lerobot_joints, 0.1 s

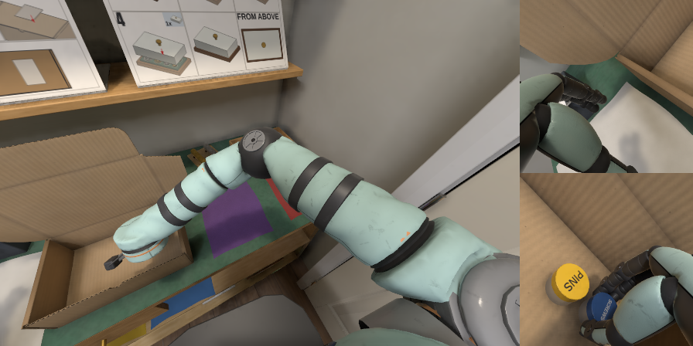R joints 103 4 -103 84 -150 79 -92, 443 153 19, 0 0 -100, 99 14 0, 23, tips 12 20 104, 18 54 105, 3 57 105. L joints -24 64 35 131 87 -81 43, 346 441 119, 0 0 -100, -100 0 0, 81, tips 13 10 103, 18 -89 104, 3 -89 105. Torso joints 222. Base. Head -20 40. Camera 150 -26 544, 61 -27 -74, -34 -94 5
{"right_j1.pos": 102.9, "right_j2.pos": 4.0, "right_j3.pos": -103.2, "right_j4.pos": 84.1, "right_j5.pos": -150.3, "right_j6.pos": 79.0, "right_j7.pos": -91.6, "right_grip.pos": 29, "right_thumb_x.pos": 12.0, "right_thumb_y.pos": 19.8, "right_thumb_z.pos": 104.3, "right_index_x.pos": 18.0, "right_index_y.pos": 54.2, "right_index_z.pos": 105.4, "right_middle_x.pos": 3.2, "right_middle_y.pos": 56.6, "right_middle_z.pos": 105.2, "left_j1.pos": -23.9, "left_j2.pos": 63.8, "left_j3.pos": 34.7, "left_j4.pos": 131.4, "left_j5.pos": 86.9, "left_j6.pos": -81.4, "left_j7.pos": 42.8, "left_grip.pos": 100, "left_thumb_x.pos": 12.7, "left_thumb_y.pos": 10.3, "left_thumb_z.pos": 103.3, "left_index_x.pos": 17.8, "left_index_y.pos": -89.0, "left_index_z.pos": 104.3, "left_middle_x.pos": 3.4, "left_middle_y.pos": -89.5, "left_middle_z.pos": 105.3, "t1.pos": 222.3, "forward.pos": 0.0, "left.pos": 0.0, "turn_left.pos": 0.0, "pan.pos": -20.2, "tilt.pos": 40.0}

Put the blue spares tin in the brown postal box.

{"right_j1.pos": 102.9, "right_j2.pos": 4.0, "right_j3.pos": -103.3, "right_j4.pos": 84.3, "right_j5.pos": -150.4, "right_j6.pos": 79.1, "right_j7.pos": -91.4, "right_grip.pos": 11, "right_thumb_x.pos": 12.0, "right_thumb_y.pos": 22.8, "right_thumb_z.pos": 104.3, "right_index_x.pos": 18.0, "right_index_y.pos": 52.2, "right_index_z.pos": 105.4, "right_middle_x.pos": 3.2, "right_middle_y.pos": 55.6, "right_middle_z.pos": 105.2, "left_j1.pos": -23.9, "left_j2.pos": 63.8, "left_j3.pos": 34.6, "left_j4.pos": 131.4, "left_j5.pos": 86.9, "left_j6.pos": -81.4, "left_j7.pos": 42.7, "left_grip.pos": 100, "left_thumb_x.pos": 12.7, "left_thumb_y.pos": 10.3, "left_thumb_z.pos": 103.3, "left_index_x.pos": 17.8, "left_index_y.pos": -89.0, "left_index_z.pos": 104.3, "left_middle_x.pos": 3.4, "left_middle_y.pos": -89.5, "left_middle_z.pos": 105.3, "t1.pos": 222.3, "forward.pos": 0.0, "left.pos": 0.0, "turn_left.pos": 0.0, "pan.pos": -20.1, "tilt.pos": 40.0}
